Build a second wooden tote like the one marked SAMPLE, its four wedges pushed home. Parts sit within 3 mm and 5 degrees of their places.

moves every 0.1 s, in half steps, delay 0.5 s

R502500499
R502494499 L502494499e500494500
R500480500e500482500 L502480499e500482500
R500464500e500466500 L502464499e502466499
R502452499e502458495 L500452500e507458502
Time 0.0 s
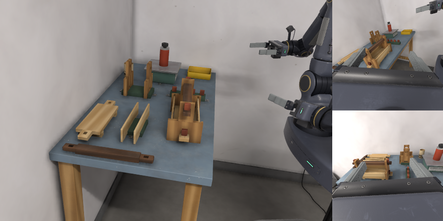C527 R607579576401507492492501600110e664514533 L600590459458508590588530538110e667520395

R502446499e502456489 L502446499e514454503
R502450499e500456494 L502450499e507456502
R502456499e500458500 L502456499e500458500
R500462500e500458506 L501462502e493458498
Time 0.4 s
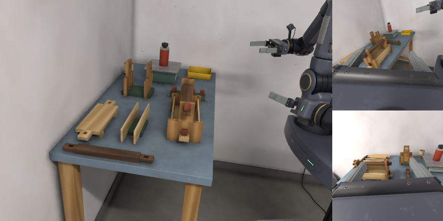C527 R607577576401507492492501600110e664513532 L600587459458508590588530538110e667518395

R500474500e497462516 L501474502e481464496
R503490501 L500490500
hold
hold
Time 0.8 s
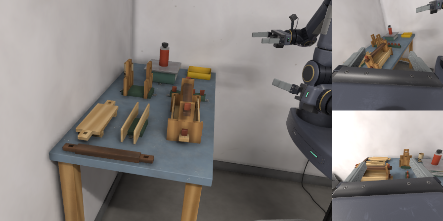C527 R607566576401507492492501600110e664503531 L600576459458508590588530538110e669509395

hold
hold
B501499499
B506495495
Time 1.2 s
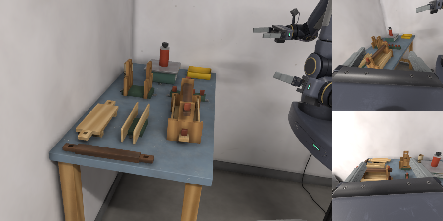C527 R607561576401507492492501600110e664496533 L600572459458508590588530538110e666502395

B514488489
B523480482
B531473476
B537468471
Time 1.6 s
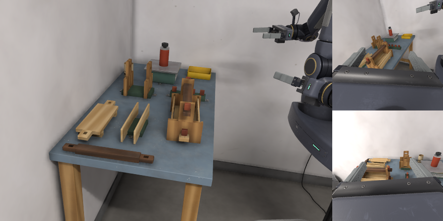C527 R607562576401507492492501600110e664496533 L600572459458508590588530538110e667502395

B542463467
B547458463
R496502504 B548457462
B549456460
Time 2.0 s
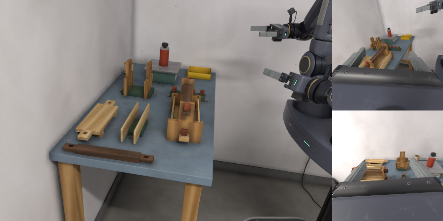C527 R604561584400507496496501600110e659496537 L592572468462508592589530535110e658502400

B549456460
B547458462
B545460464
B540465468
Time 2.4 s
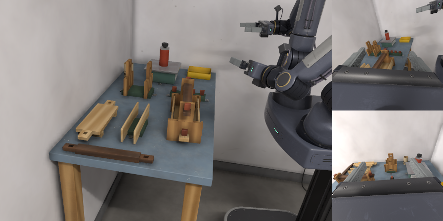C527 R595561607400507506506501600110e646496554 L571572493471508595592530525110e632502417

B534471473
B527477478
B520483484
B512490491
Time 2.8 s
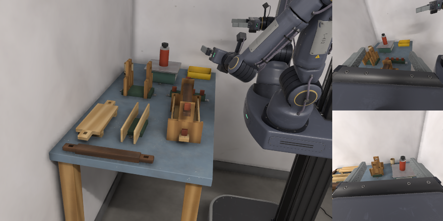C527 R588562634402507518518501598110e633496574 L551572523483508598594530514110e602502440

B507496497
L503498495 B513501500
B527503501
B536503501
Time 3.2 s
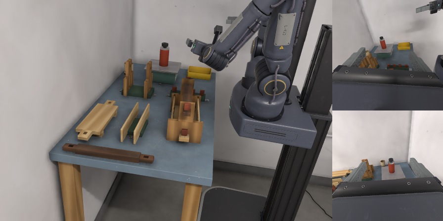C527 R586562652403507525525501597110e625496590 L540572544490508599595530507110e583502459

B535503501
B522502500
hold
hold
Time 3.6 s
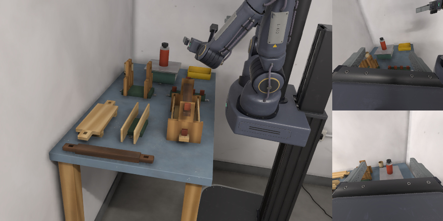C527 R585561654404507526526501596110e622496594 L538571547491508599595530506110e578502464

hold
hold
hold
hold
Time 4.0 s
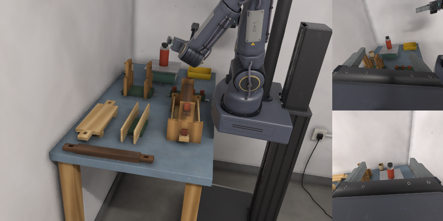C527 R568562657404508526526501597110e608496596 L522572549491508599595529506110e565502466

hold
hold
E509507
E532525
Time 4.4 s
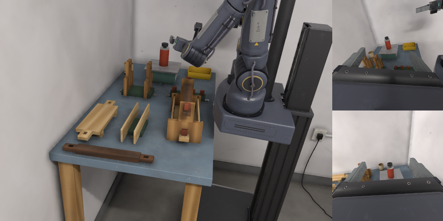C527 R571561656404507526526501597110e609496596 L525572549491508599595530506110e565502465

E564550
E590571
E601580
E589570
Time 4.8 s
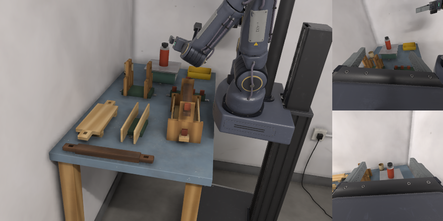C527 R570561657404507526526501597110e609496596 L524572549491508599595530506110e565502466

E560547
hold
hold
hold
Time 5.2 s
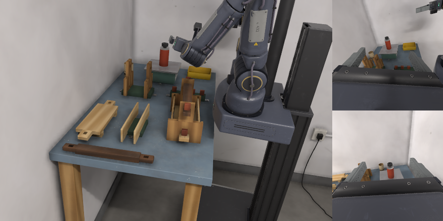C527 R570562657404507526526501597110e609496596 L524572549491508599595530506110e565502466

hold
hold
hold
R500504502501498494460 L489508496494498501500
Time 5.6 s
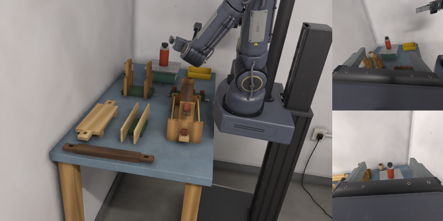C527 R570561656404507526526501597110e609496596 L524572549491508599595530506110e565502466

R499510504502496486460 L474520490488498502500
R499514506502496475460 L454534482482496503500
R499516508503494469460 L439546474478494504500
R499518508502492465460 L425552468478494504500
R500520510502490463461 L415558464478494504500
R500520510502490465500 L410560461476494502500
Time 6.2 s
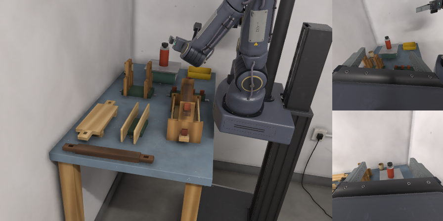C527 R570562657404509525526501597110e609496596 L523572548491510599595530506110e565502466

R500520512502488465500 L410560461471496499500
R502522512500486465500 L414558460469498495500
R502522512500486465500 L416558460469498495500
R502522512500486467500 L414558458466498494500
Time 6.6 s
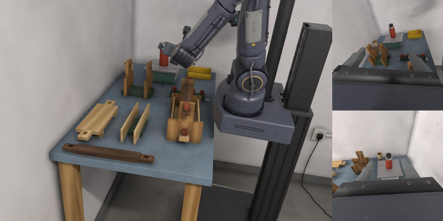C527 R570566658407529521520494598070e608496591 L511582544487523596594533505110e558504466

R504520511498484468500 L414558458466498492500
R504518511498484468500 L416558460466500492500
R504518511498484468500 L418558460466500490500
R505518507496482468500 L417558458468500489500
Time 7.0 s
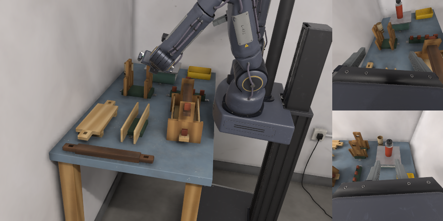C527 R569569661414549515511489599036e608496589 L494593536485539591594534501110e545508468

R505516507495480470500 L418560460468500489500
R505514507495482472500 L418562461470500489500
R505512507496484474500 L419560465474500488500
R505510505497488480500 L421564467477500486500
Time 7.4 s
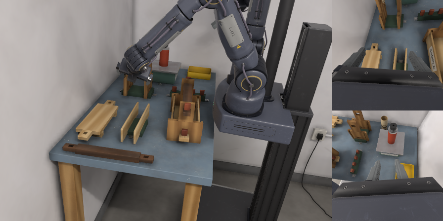C527 R570575664430572504495490599036e608496592 L472608526488564576596527493110e533514474

R503506506498492488500 L430560474485500486500
L449552485496502487500
L467542498504502489500
L486540511507500495500
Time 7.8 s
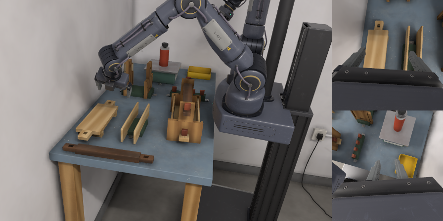C527 R570579666448585493479496598036e609497599 L454621518495581559598516487110e518525483

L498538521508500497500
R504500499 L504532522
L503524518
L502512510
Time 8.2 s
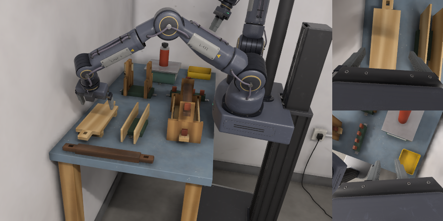C527 R570580667458590488473500596036e610497603 L440633513504587549599504485110e504545489

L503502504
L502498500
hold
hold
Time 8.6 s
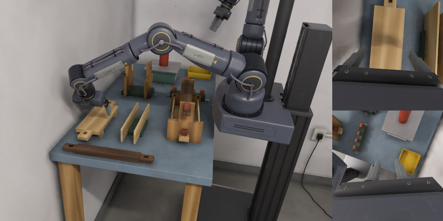C527 R571580667458590488473500596036e610497603 L437643516509584553599499484110e501555489

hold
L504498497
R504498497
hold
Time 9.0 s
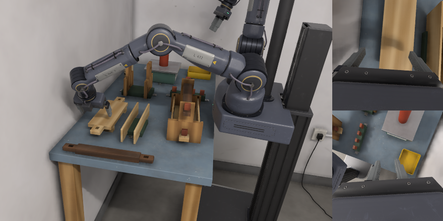C527 R571580667458590488473500596036e610497603 L437644517509584553599500484110e500556490

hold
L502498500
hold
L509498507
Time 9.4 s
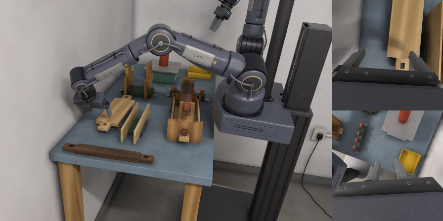C527 R571580667458590488473500596036e610497603 L437644517509584553599500484110e500556490

L520500519
L533498539
L548496557500502500500
L556496567500504502500e518456535
L559504571e517464538
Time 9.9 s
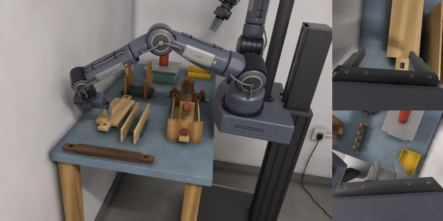C527 R571580667458590488473500596036e610497603 L437644517509584553599500484110e500556490

L549514562502502500500e509482531
L528524544502502500500
L516534532
L508536525
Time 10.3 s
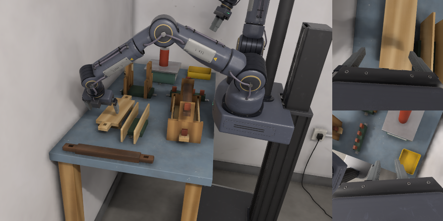C527 R571580667458590488473500596036e610497603 L444644525509584553599500484110e503549493

L508532521
L505526515
L504516510
L501506504
